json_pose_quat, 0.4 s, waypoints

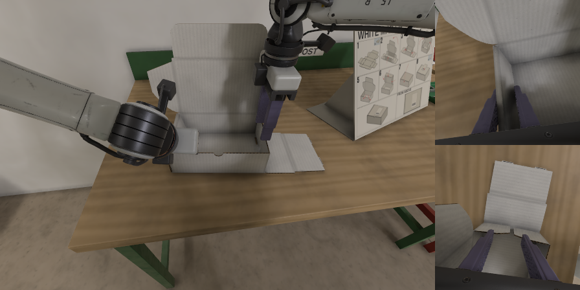R 516 -118 84, 2 1 -100, -100 -3 -2, 57. L 495 107 33, 65 3 -76, -2 -100 -5, 28. Base. Head 0 45. Camera 149 0 383, 71 0 -71, 0 -100 0
{"right": {"position": [0.516, -0.118, 0.084], "rotation": [0.011, -0.718, 0.696, -0.006], "gripper": 0.057}, "left": {"position": [0.495, 0.107, 0.033], "rotation": [0.021, -0.938, 0.016, -0.346], "gripper": 0.028}, "base": [0.000, 0.000, 0.000], "head": [0.000, 0.787]}

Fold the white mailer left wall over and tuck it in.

{"right": {"position": [0.517, -0.120, 0.068], "rotation": [0.001, -0.719, 0.695, 0.001], "gripper": 0.058}, "left": {"position": [0.497, 0.115, 0.029], "rotation": [0.014, -0.940, 0.011, -0.341], "gripper": 0.017}, "head": [-0.002, 0.785]}
